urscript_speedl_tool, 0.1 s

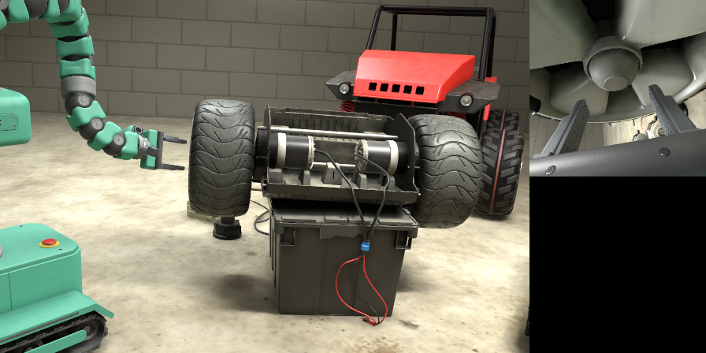R -238 356 1584, 81 23 55, -1 93 -38, 71. Camera 765, 1 25 97, 100 -5 0

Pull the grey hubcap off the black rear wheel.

speedl(in_tool([0.012, 0.004, 0.087, 0.00, 0.00, 0.00]), a=5)
rq_move(90)
